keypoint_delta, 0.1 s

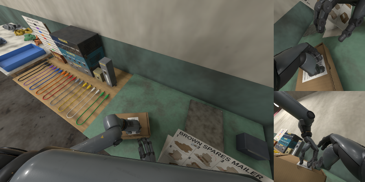R 18 616 90, -34 43 84, 4 -88 47, 56, tips 16 10 124, 27 83 124, 6 83 124, -16 83 121. L -21 676 179, -1 100 1, -97 -1 -26, 23, tips 17 -27 123, 25 -66 124, 6 -66 124, -14 -67 121. Base. Camera 1550, 0 80 60, 100 0 0

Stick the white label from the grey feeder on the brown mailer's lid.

R500500500500504498500496503t500500500i500500500m500500500r500500500 L489465506492501497510500503t500506501i501493501m500493501r499494500 B500500500
